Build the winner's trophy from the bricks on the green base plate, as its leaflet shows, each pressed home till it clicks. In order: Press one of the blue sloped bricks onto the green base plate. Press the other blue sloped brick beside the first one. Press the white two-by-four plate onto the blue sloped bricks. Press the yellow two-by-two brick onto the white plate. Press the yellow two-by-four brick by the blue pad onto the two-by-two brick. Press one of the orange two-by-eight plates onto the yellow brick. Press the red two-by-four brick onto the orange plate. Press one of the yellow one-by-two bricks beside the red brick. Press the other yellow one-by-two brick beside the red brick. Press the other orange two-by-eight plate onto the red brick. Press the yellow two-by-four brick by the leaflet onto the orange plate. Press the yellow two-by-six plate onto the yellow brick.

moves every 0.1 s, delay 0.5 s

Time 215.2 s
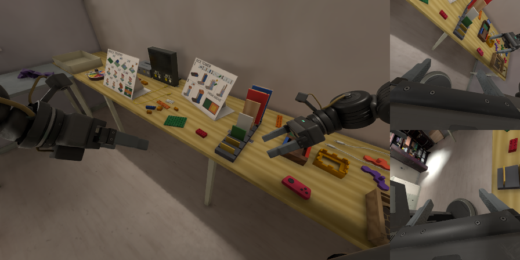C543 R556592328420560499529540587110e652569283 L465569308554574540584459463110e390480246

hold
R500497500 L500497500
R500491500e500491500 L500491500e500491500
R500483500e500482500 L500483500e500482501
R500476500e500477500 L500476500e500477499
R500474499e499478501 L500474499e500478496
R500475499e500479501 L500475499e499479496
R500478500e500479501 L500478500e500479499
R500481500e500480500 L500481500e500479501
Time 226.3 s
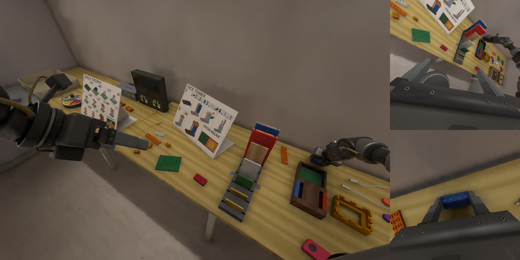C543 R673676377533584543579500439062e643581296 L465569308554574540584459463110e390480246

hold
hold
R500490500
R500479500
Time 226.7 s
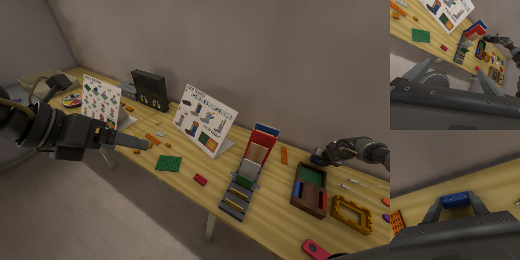C543 R673676377533584543579500439062e643581296 L465569308554574540584459463110e390480246

R499466500
R499457500501499500500
R498450499501498499500
R497447498500497499500
R496446498500497500500
R495446498501497500500
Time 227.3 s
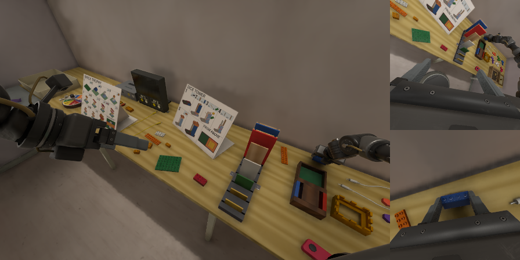C543 R673670377533584543579500439062e644579295 L465569308554574540584459463110e390480246

R492446498501497499500
R489446497501496499500
R485448495501495499500
R481449493501494499500
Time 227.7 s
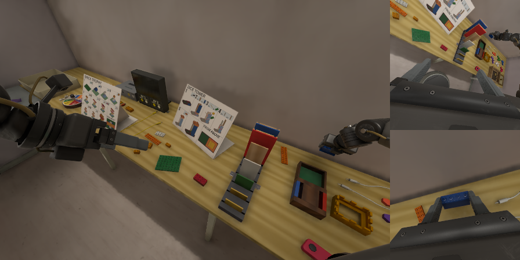C543 R672652377533583545581500441062e650569288 L465569308554574540584459463110e390480246

R476453491502492499500
R470457489502491499500
R464464486503489499500
R459470483503488499500
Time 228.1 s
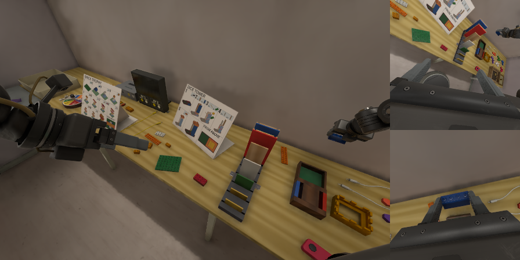C543 R668627375531582548584500446062e653562282 L465569308554574540584459463110e390480246

R455478479504487499500
R453485476504486499500
R452492474504485499500
R451496472505484499500
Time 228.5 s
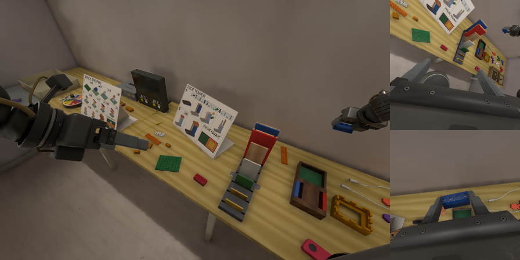C543 R657607371526580554590500457062e655558276 L465569308554574540584459463110e390480246

R456498474504485500500e505502478
R463500476503487500500e504503481
R473501482502490501500e503503486
R481501489502493501500e502501491
